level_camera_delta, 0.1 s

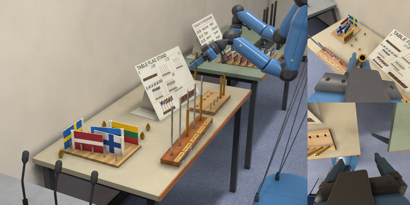R 506 832 2764, 0 100 0, 39 0 92, 94. L 187 733 2125, -79 61 -3, -5 0 100, 17. Base. Camera 1865, 0 40 92, 100 1 0

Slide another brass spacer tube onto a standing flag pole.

R500500500 L499495484500494500483 B500500500
